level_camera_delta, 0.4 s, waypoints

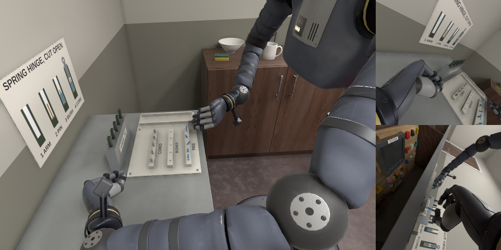R -6 454 647, -98 20 -6, 4 -13 -99, 4, tips 18 33 106, 18 61 108, 7 43 74, -10 40 66, -21 39 59. L -184 432 396, 31 34 89, 94 0 -33, 0, tips 14 -39 123, 22 -48 125, 4 -49 125, -12 -51 122, -28 -53 110. Base. Camera 499, -2 58 81, 100 3 0

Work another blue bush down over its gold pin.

R507482500480525486499t500501500i500499500m500500500r500500500l500500500 L500500500t501497500i500498500m500500499r500500500l500500500 B500500500
